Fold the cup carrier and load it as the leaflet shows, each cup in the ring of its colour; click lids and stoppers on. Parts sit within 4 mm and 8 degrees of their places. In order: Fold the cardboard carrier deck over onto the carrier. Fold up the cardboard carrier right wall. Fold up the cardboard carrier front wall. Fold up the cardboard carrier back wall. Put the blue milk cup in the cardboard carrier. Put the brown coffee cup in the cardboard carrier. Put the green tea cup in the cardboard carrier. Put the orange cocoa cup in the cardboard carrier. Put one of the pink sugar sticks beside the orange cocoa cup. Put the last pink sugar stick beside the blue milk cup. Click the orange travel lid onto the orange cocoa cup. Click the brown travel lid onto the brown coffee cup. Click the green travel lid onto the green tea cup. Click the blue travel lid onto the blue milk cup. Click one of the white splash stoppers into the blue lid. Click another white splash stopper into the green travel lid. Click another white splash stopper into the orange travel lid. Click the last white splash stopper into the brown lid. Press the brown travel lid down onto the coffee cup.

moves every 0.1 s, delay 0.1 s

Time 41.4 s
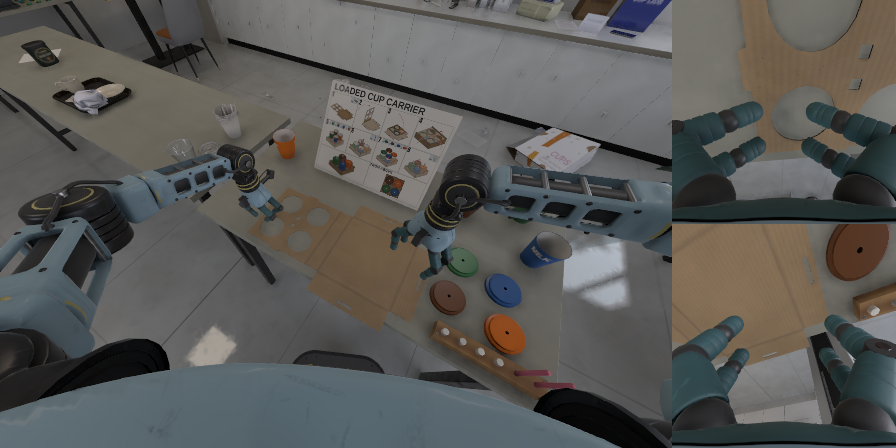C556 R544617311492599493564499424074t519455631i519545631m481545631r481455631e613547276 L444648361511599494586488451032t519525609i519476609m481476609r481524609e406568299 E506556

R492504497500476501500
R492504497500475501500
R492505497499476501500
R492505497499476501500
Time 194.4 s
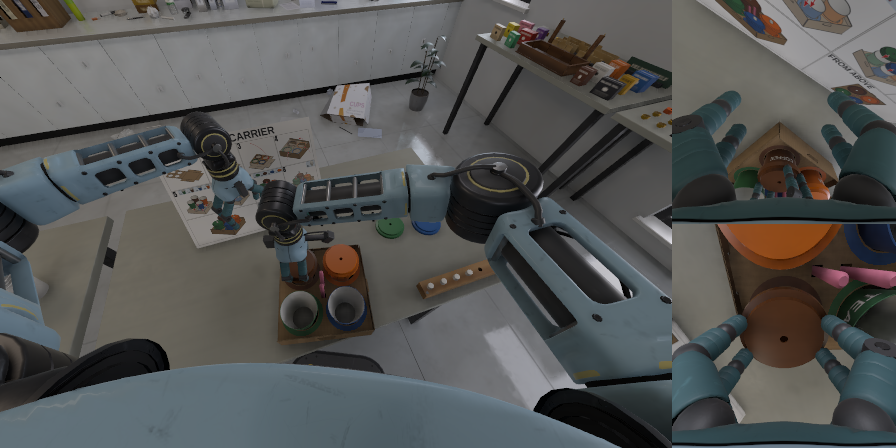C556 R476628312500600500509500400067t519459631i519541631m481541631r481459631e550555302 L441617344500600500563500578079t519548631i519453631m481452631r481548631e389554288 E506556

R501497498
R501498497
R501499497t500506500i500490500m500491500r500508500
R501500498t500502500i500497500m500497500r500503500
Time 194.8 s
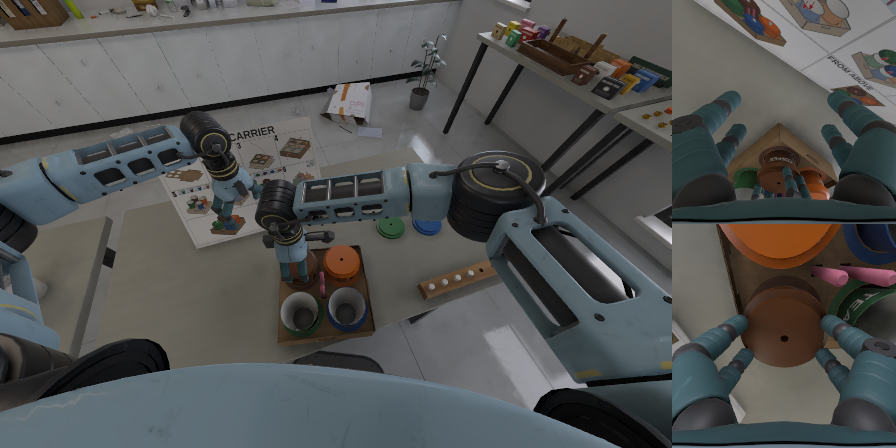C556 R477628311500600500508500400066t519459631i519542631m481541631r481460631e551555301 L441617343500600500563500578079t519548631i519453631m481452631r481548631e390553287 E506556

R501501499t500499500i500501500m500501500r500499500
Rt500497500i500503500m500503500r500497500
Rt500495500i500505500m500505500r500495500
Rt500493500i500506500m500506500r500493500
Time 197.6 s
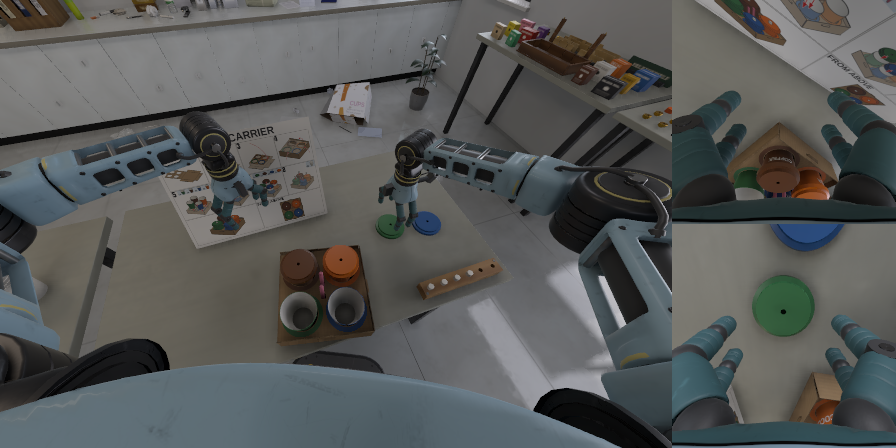C556 R543634355500600500534500406087t518448631i519551631m481552631r481448631e587557296 L441617343500600500563500578079t519548631i519453631m481452631r481548631e389553287 E506556

hold
hold
hold
R500511499
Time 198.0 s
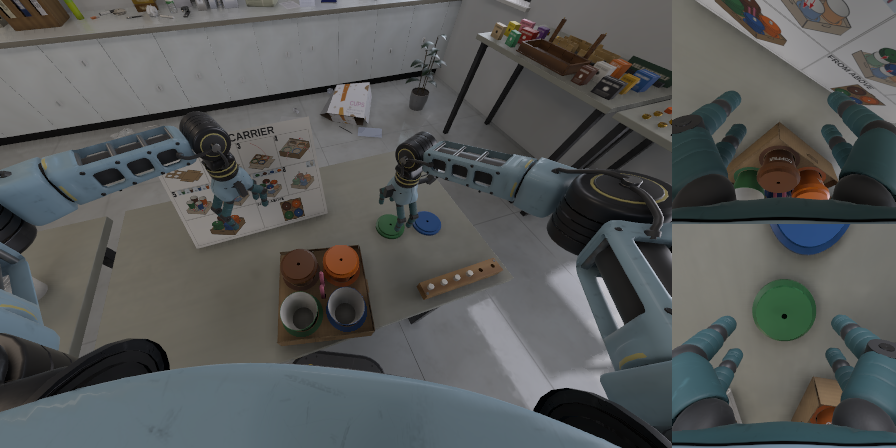C556 R544635355500600500534500406087t518448631i519551631m481552631r481448631e587557296 L441617343500600500563500578079t519548631i519453631m481452631r481548631e389553287 E506556

R500522498
R500532498
R500534498
R501530499
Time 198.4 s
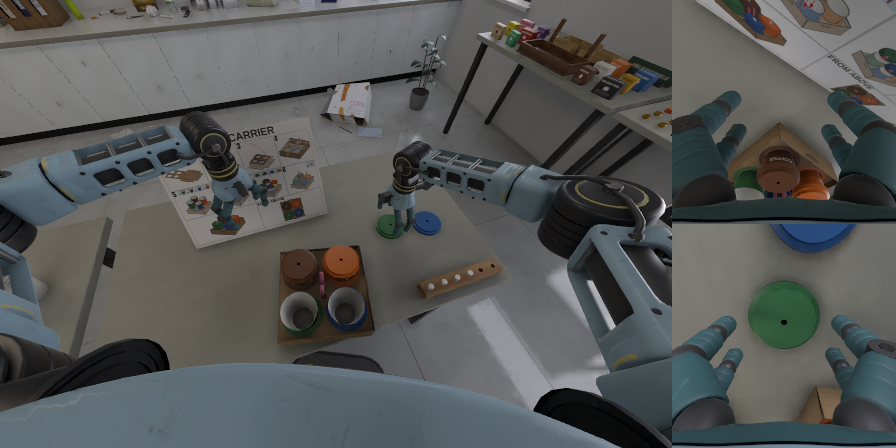C556 R543642355500600500534500406087t518448631i519551631m481552631r481448631e585560296 L441617343500600500563500578079t519548631i519453631m481452631r481548631e389553287 E506556

R501524498
R501515498
hold
R500502499
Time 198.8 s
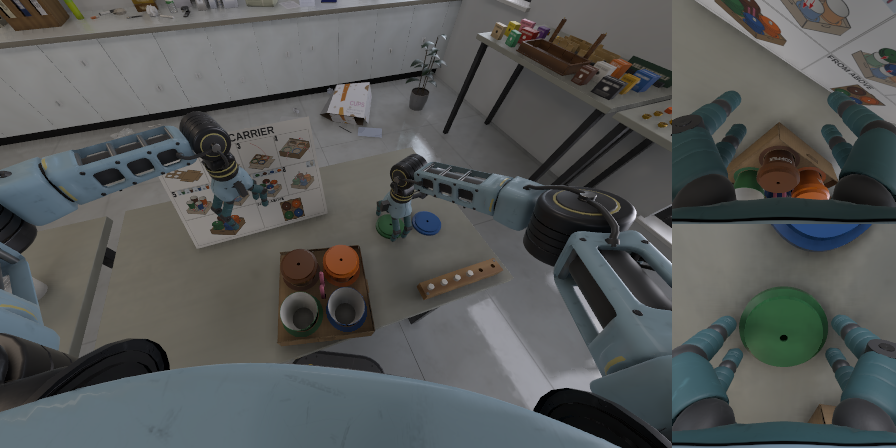C556 R543650355500600500534500406087t518448631i519551631m481552631r481448631e583565296 L441617343500600500563500578079t519548631i519453631m481452631r481548631e389553287 E506556

Rt500506500i500493500m500494500r500505500
Rt500512500i500487500m500488500r500511500
Rt500512500m500488500r500511500
Rt500501500i500499500m500488500r500511500
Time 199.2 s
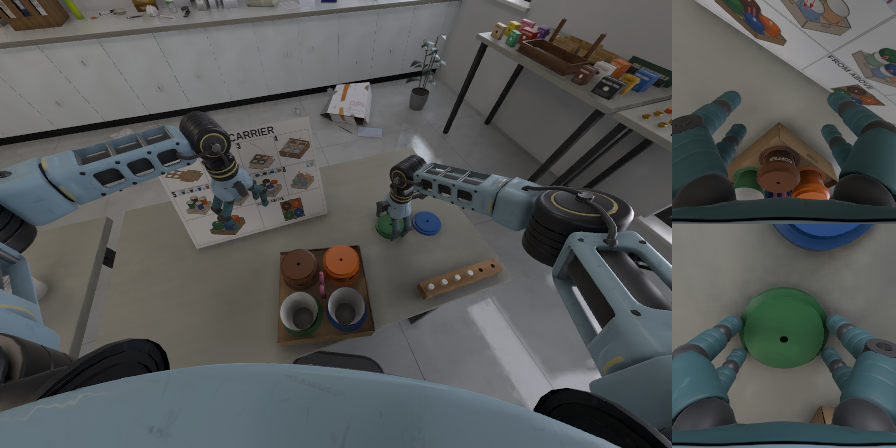C556 R543650355500600500534500406074t518456631i519545631m481545631r481454631e582565296 L441617343500600500563500578079t519548631i519453631m481452631r481548631e389553287 E506556

Rt500501500i500497500m500498500r500501500
Rt500504500i500492500m500495500r500505500
Rt500507500i500488500m500491500r500509500
Rt500507500i500488500m500490500r500510500
Rt500509499i500486499m500487499r500512499
Rm500488499
hold
Rt500508500i500486499
hold
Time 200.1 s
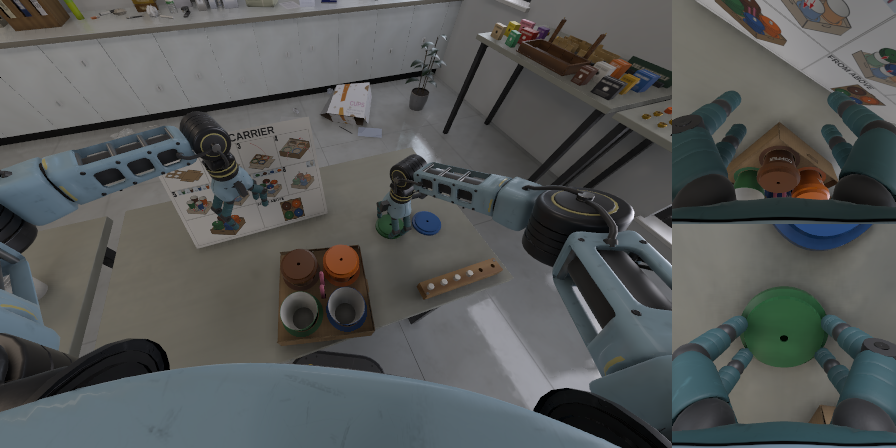C556 R543650355500600500534500406067t519459631i519542631m481540631r481459631e582565296 L441617343500600500563500578079t519548631i519453631m481452631r481548631e389554287 E506556

R501495499
R501486499
R498475496500499500500e507484501
R494465491500497500500
R486461481500494500500
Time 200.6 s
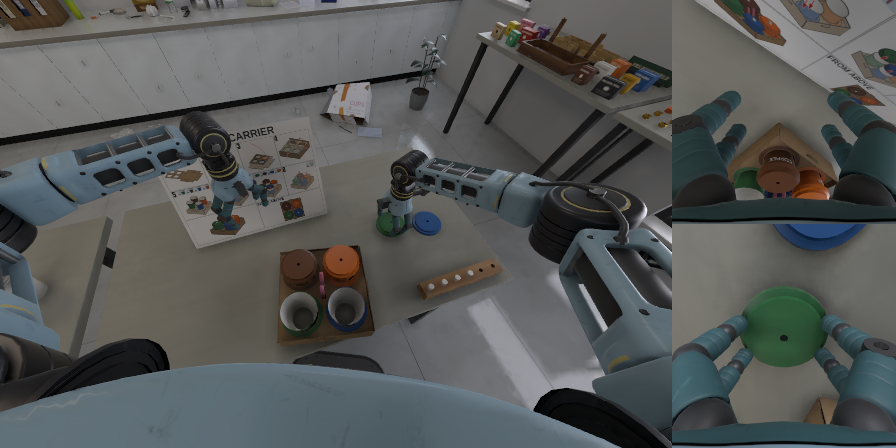C556 R543645355500600500534500406067t519459631i519542631m481540631r481459631e584563295 L441617343500600500563500578079t519548631i519453631m481452631r481548631e389554287 E506556

R476460471500492500500
R469461463499490500500
R464462459499489500500
R463464457499488500500
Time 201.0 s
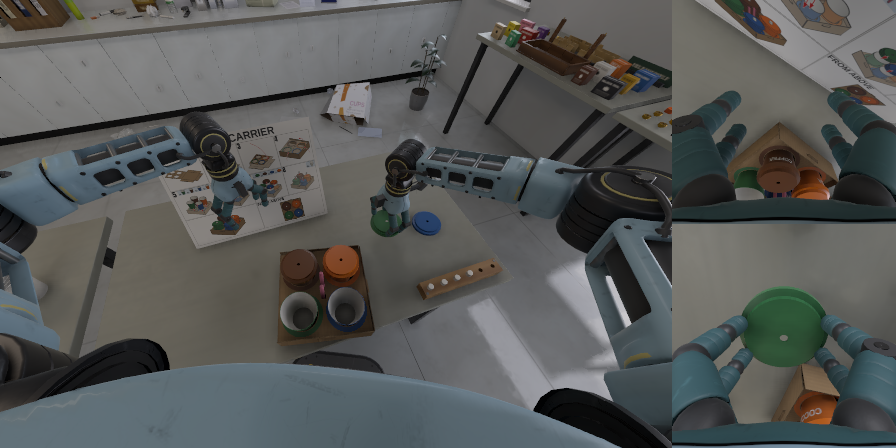C556 R535632346500600501543501410067t519459631i519542631m481540631r481459631e588555295 L441617343500600500563500578079t519548631i519453631m481452631r481548631e389554287 E506556

R461465456499488500500
R461467455499488501500
R460469454499489500500
R460472453499489500500
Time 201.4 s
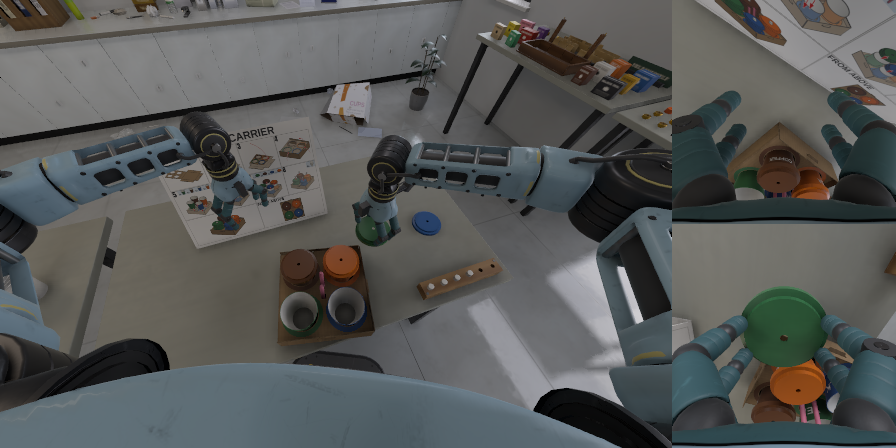C556 R522621332500600501554501416067t519459631i519542631m481540631r481459631e589549296 L441617343500600500563500578079t519548631i519453631m481452631r481548631e389554287 E506556

R458474452499489500500
R458477451499488500500
R457480451499488501500e473490509
R457483450499488501500e468490509
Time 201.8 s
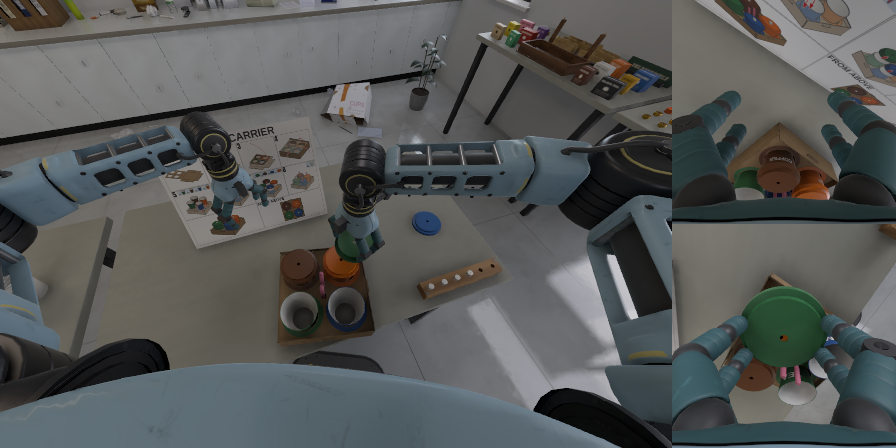C556 R509612316501600501565500424067t519459631i519542631m481540631r481459631e583546298 L441617343500600500563500578079t519548631i519453631m481452631r481548631e389554287 E506556

R457486450499488501500
R456490449500489500500
R456493449500489500500
R456496450500489500500
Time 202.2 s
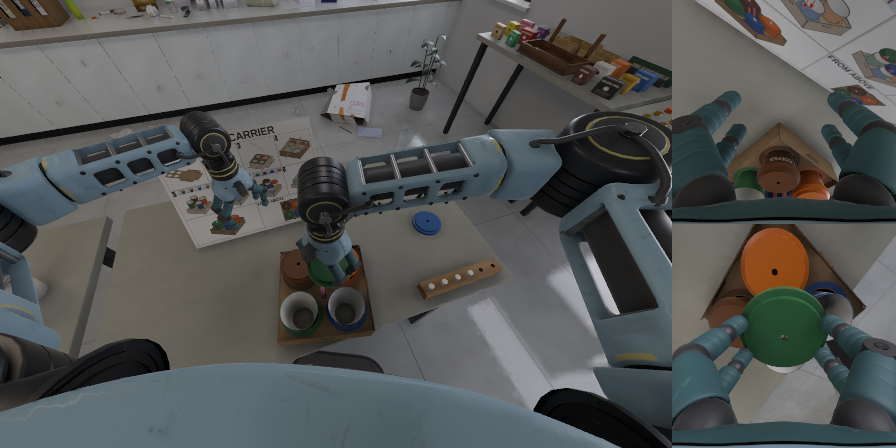C556 R494608300500600501574500433067t519459631i519542631m481540631r481459631e572542301 L441617343500600500563500578079t519548631i519453631m481452631r481548631e389553287 E506556

R458499451499489501500
R464503457499490501500
R472510466499492501500
R482512478500494501500
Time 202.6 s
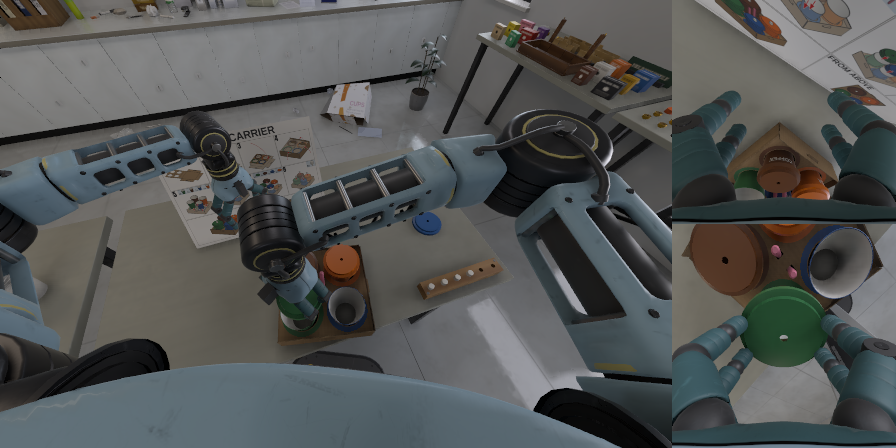C556 R481608285500600500582500443067t519459631i519542631m481540631r481459631e556542302 L441617343500600500563500578079t519548631i519453631m481452631r481548631e390553288 E506556

hold
R498504495
hold
hold
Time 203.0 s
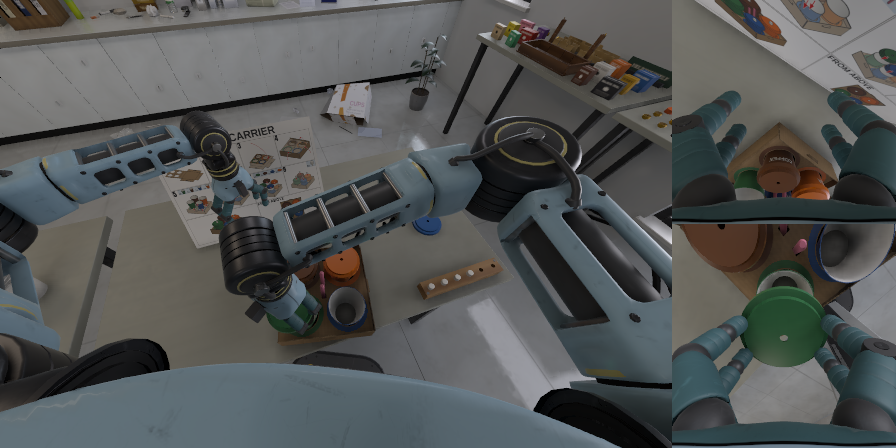C556 R477611281500600500584500446067t519459631i519542631m481540631r481459631e550544301 L441617343500600500563500578079t519548631i519453631m481452631r481548631e390553288 E506556

hold
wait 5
R506510504
R509520509
R509530509
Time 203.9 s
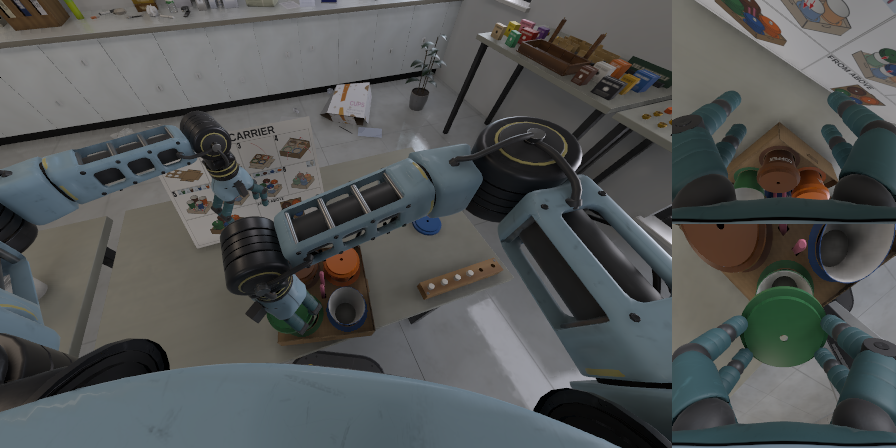C556 R478611281500600500584500446067t519459631i519542631m481540631r481459631e551544301 L441617343500600500563500578079t519548631i519453631m481452631r481548631e389553288 E506556

R506534506500500500500
R503532501
R501528499
R501522498
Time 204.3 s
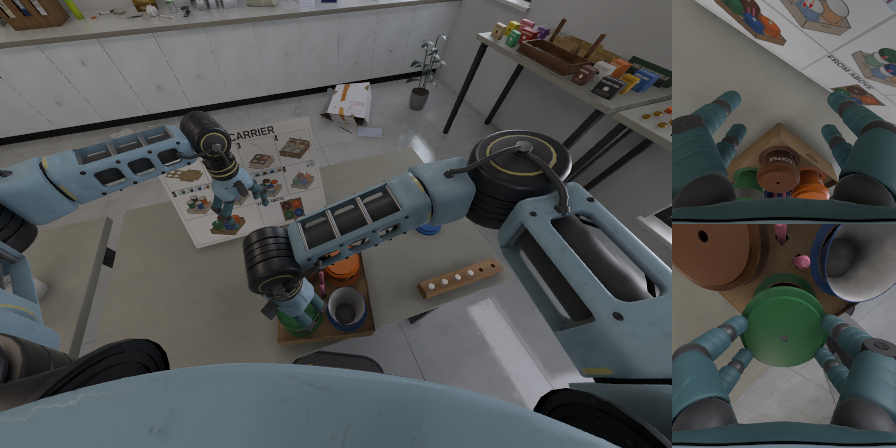C556 R480622284500600500584500446067t519459631i519542631m481540631r481459631e552549301 L441617343500600500563500578079t519548631i519453631m481452631r481548631e389553287 E506556

R501518499
R501515499
R501512499
R501511499
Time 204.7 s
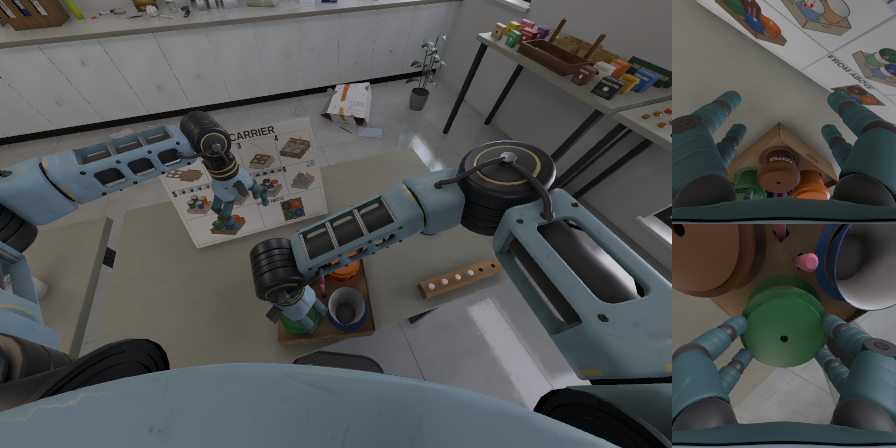C556 R480628284500600500584500446067t519459631i519542631m481540631r481459631e551552302 L441617344500600500563500578079t519548631i519453631m481452631r481548631e389554288 E506556

hold
hold
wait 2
R501504500
R501499500t500506500i500490500m500492500r500508500
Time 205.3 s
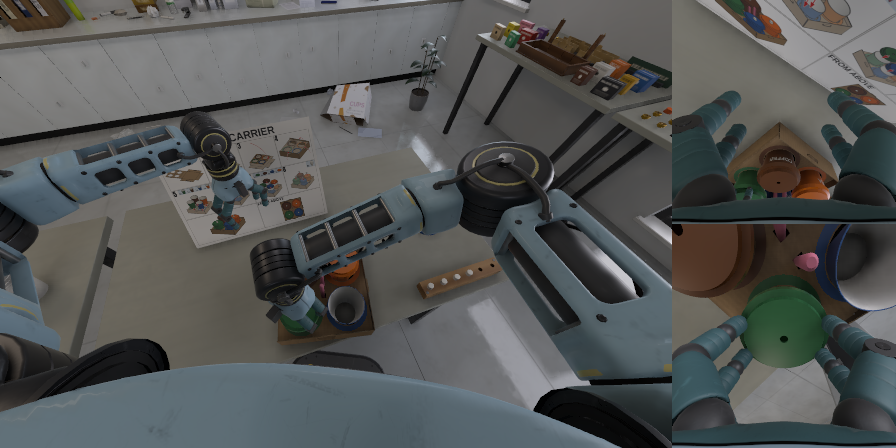C556 R479628284500600500584500446067t519459631i519542631m481540630r481459630e551552302 L441617344500600500563500578079t519548631i519453631m481452631r481548631e389554288 E506556

R501498499t500502500i500497500m500497500r500503500
R501499499t500499500i500501500m500501500r500499500
Rt500497500i500503500m500503500r500497500
Rt500495500i500505500m500505500r500495500
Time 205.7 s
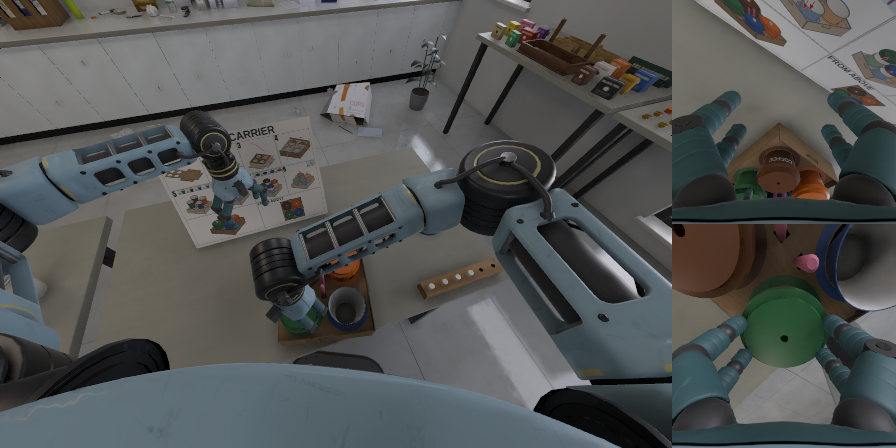C556 R480628284500600500584500446069t519458631i519543631m481541630r481458631e551551301 L441617344500600500563500578079t519548631i519453631m481452631r481548631e390553288 E506556

Rt500493500i500506500m500507500r500493500
Rt500495500i500504500r500495500
Rt500498500i500501500m500503500r500498500
R501498499
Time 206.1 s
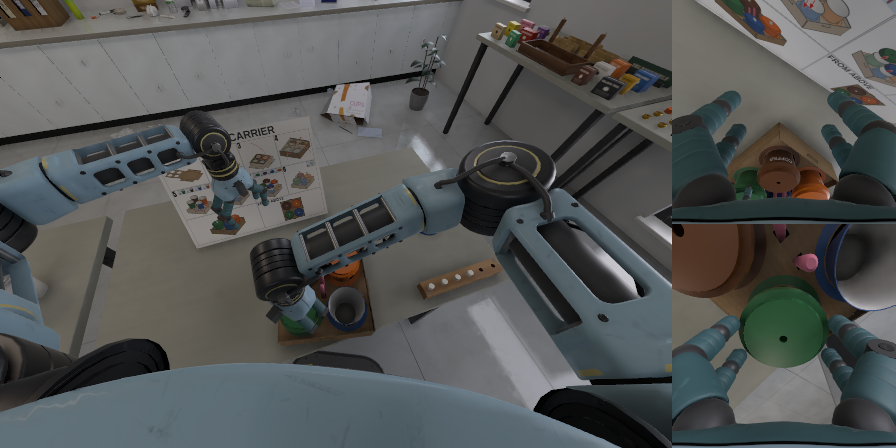C556 R480628284500600500584500446081t519452631i519548631m481548631r481452631e551552301 L441617343500600500563500578079t519548631i519453631m481452631r481548631e389553288 E506556

R501490499t500501500
R502480500
R509474505500502500500
R519473513500504500500t500496500i500504500m500504500r500496500
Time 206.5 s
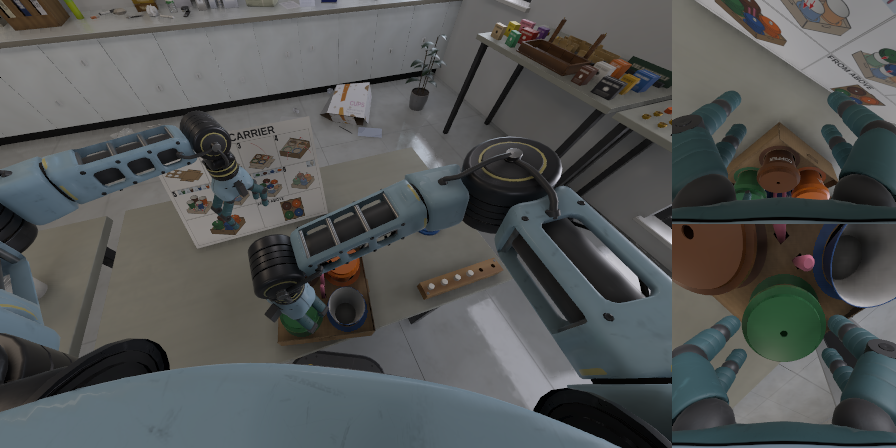C556 R480624284500600500584500446080t519452631i519548631m481548631r481452631e552550301 L441617343500600500563500578079t519548631i519453631m481452631r481548631e389553288 E506556

R533480524500507500500
R544488533500508500500t500496500
R552495539500510499500
R555499541500510499500
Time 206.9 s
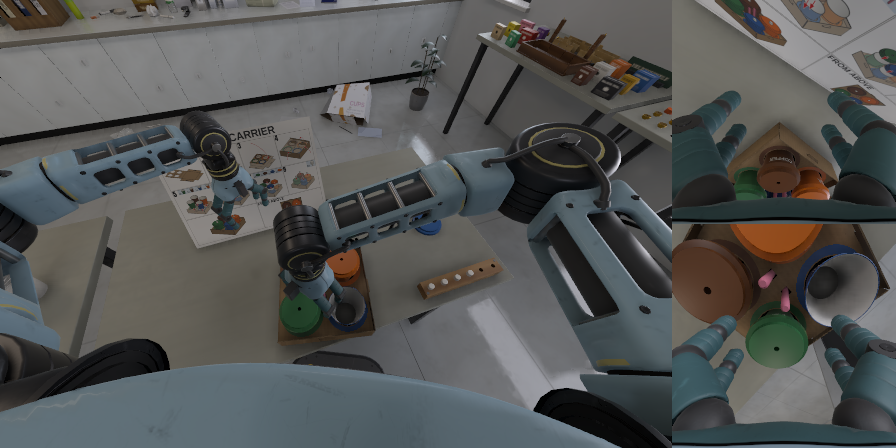C556 R490618292499600500580501440087t519448631i519551631m481551631r481449631e562546302 L441617343500600500563500578079t519548631i519453631m481452631r481548631e390553288 E506556

R555502541500511499500
R555503541500510500500
R555504541500510500500
R555504542501510500500
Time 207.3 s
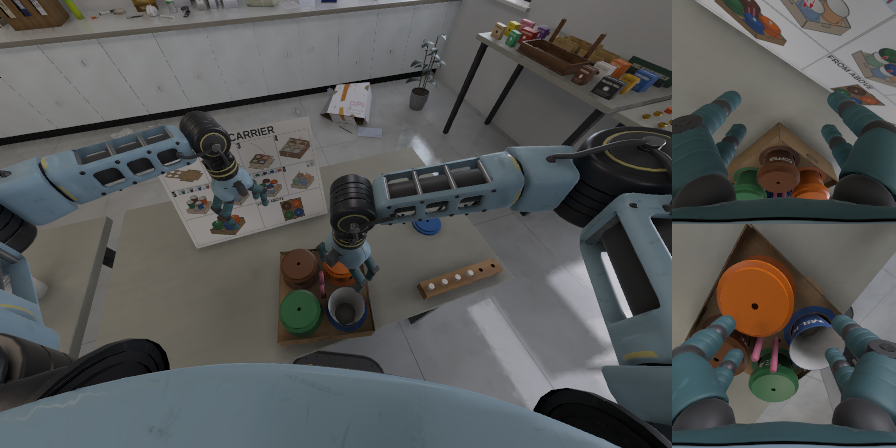C556 R508618306499600500572500431088t519448631i519552631m481551631r481449631e580545299 L441617343500600500563500578079t519548631i519453631m481452631r481548631e389553287 E506556

R555505541501511499500
R555506541501511499500
R555506541500511499500
R555507541500510499500
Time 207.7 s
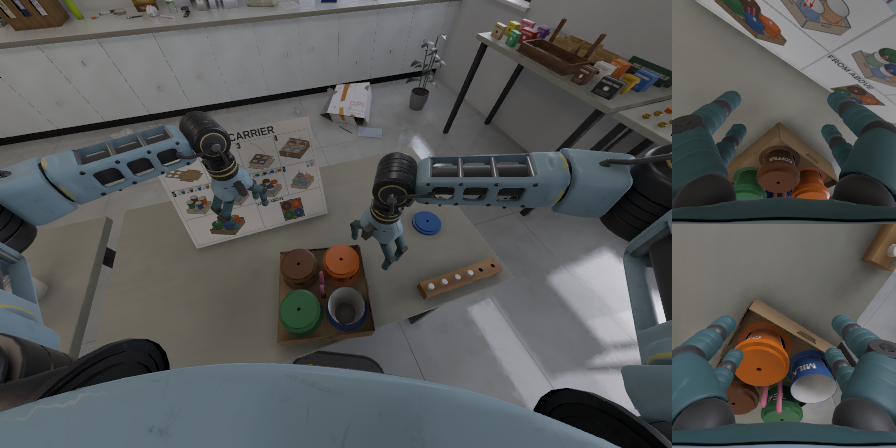C556 R526620321499600500563500423088t519448631i519552631m481551631r481449631e594546293 L441617343500600500563500578079t519548631i519453631m481452631r481548631e389553287 E506556

R554507541501510499500
R554508541501510499500
R554509541501511500500e510502493
R554510541501511500500
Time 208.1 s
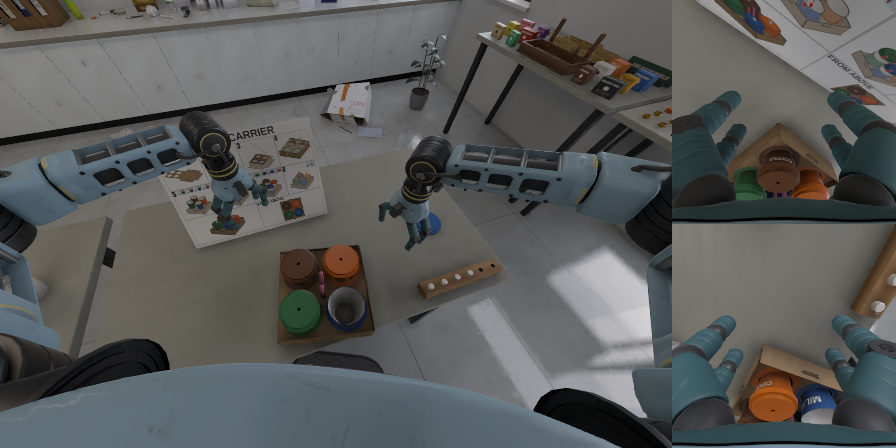C556 R544623335500600500554500416088t519448631i519552631m481551631r481449631e601547289 L441617343500600500563500578079t519548631i519453631m481452631r481548631e389553287 E506556

R554510541501510500500
R554511540501510499500
R552513539501510499500
R548515537501510499500
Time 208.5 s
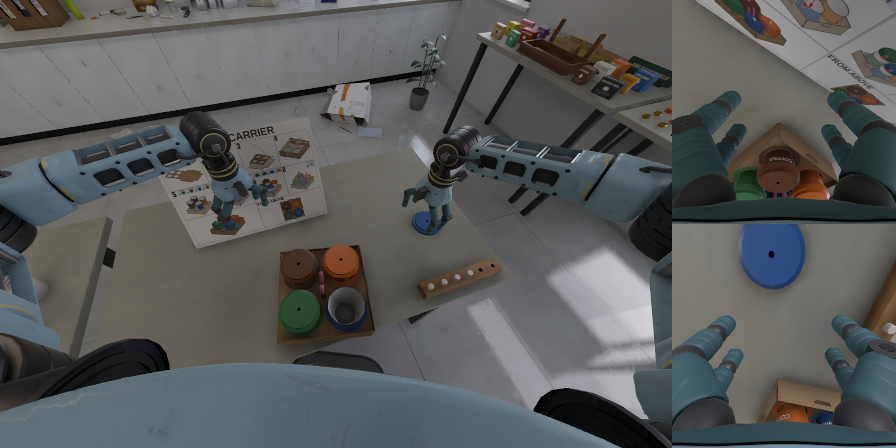C556 R561626349500600499543500410088t519448631i519552631m481551631r481449631e602549287 L441617343500600500563500578079t519548631i519453631m481452631r481548631e389553287 E506556

R537520529501508499500
R524523519501506499500
R512518509
hold
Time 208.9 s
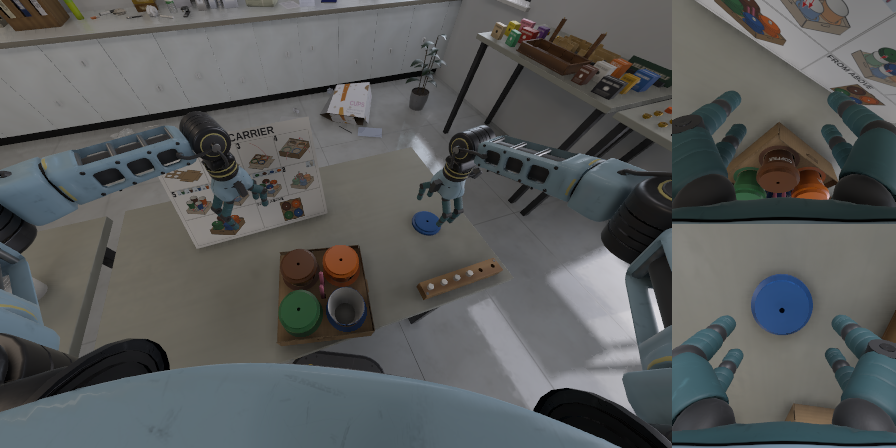C556 R573633358500600499535499406088t519448631i519552631m481551631r481449631e599553289 L441617343500600500563500578079t519548631i519453631m481452631r481548631e389553287 E506556

R501503500501501500500
hold
hold
hold
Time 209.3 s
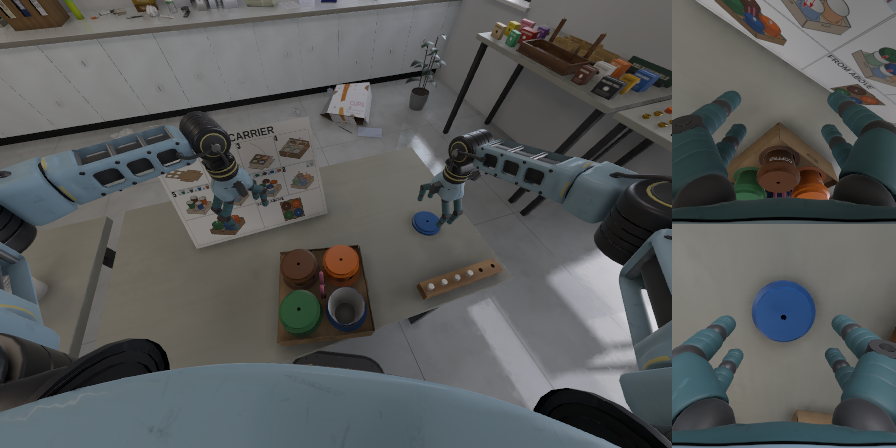C556 R574635359500600500534500406088t519448631i519552631m481551631r481449631e598555290 L441617343500600500563500578079t519548631i519453631m481452631r481548631e389553287 E506556

hold
R499499499
hold
R498499499
R499499499
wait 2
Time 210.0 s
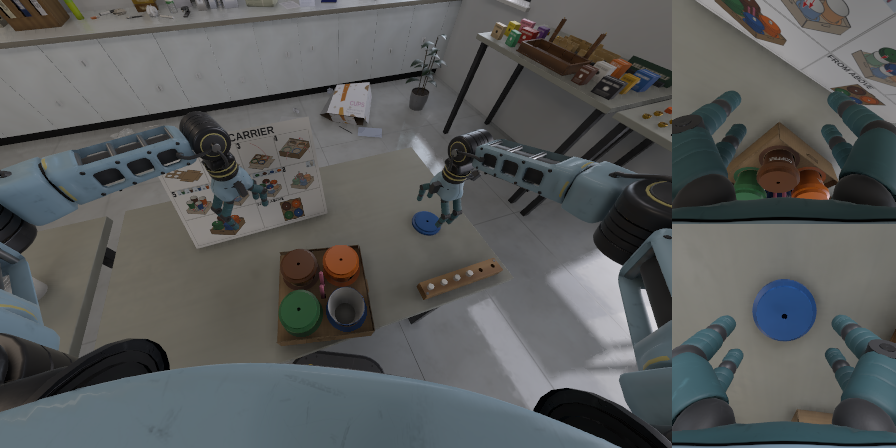C556 R574635359500600500534500406088t519448631i519552631m481551631r481449631e598555290 L441617343500600500563500578079t519548631i519453631m481452631r481548631e389553287 E506556

R500510498
R500522498
R500532497
R500534498
R500530498
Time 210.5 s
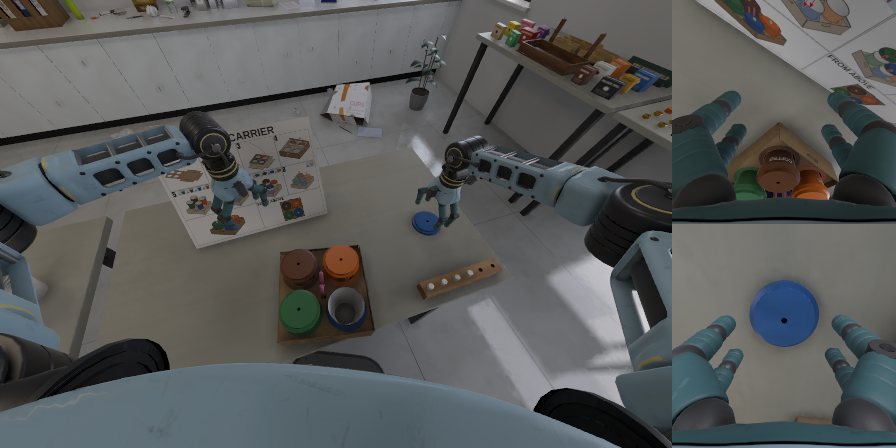C556 R574640359500600500534500406088t519448631i519552631m481551631r481449631e596558290 L441617343500600500563500578079t519548631i519453631m481452631r481548631e389553287 E506556

R500524499
R500515498
R500507499
hold
